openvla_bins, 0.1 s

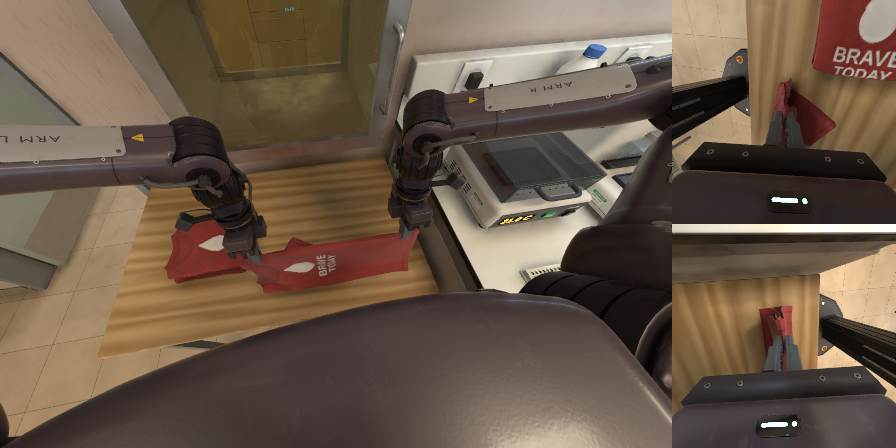R 172 21 561, 10 67 74, 18 71 -68, 4. L -187 76 527, 4 68 73, -18 -72 68, 5. Base. Camera 643, 0 -51 -86

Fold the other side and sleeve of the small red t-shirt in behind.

128 126 131 127 129 128 15 127 126 131 127 128 128 15 128 128 128
